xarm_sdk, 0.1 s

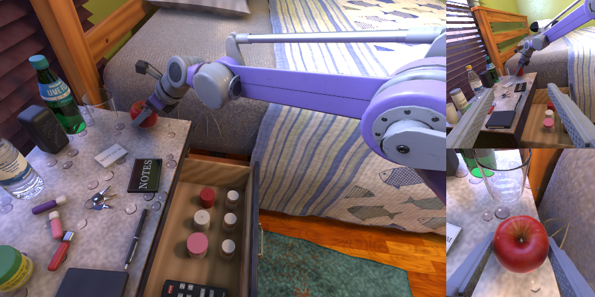R 664 -596 301, 62 -16 -77, -25 -97 0, 71. L 402 27 500, 31 -95 -7, -94 -30 -16, 80. Camera 400 -96 755, 3 -67 -74, -99 -12 7
right.set_servo_cartesian([664.5, -595.8, 301.3, 179.8, -39.9, -14.6])
right.set_gripper_position(758)
left.set_servo_cartesian([402.1, 27.0, 499.9, -114.2, -80.1, -137.9])
left.set_gripper_position(850)

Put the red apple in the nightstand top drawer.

right.set_servo_cartesian([644.3, -582.5, 330.3, 179.8, -40.0, -14.6])
right.set_gripper_position(653)
left.set_servo_cartesian([401.7, 27.4, 500.1, -114.0, -80.1, -138.1])
